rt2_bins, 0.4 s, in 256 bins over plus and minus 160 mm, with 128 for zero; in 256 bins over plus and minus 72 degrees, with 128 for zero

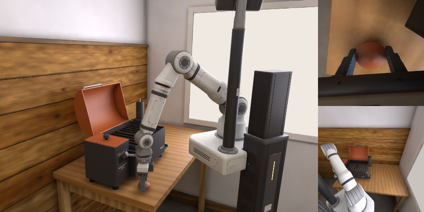R 84 496 22, 0 0 -100, 86 -52 0, 54. Base. Camera -799 897 631, 86 -46 -23, -47 -88 2

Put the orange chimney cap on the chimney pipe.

0 135 119 195 128 128 137 152 128 128 128
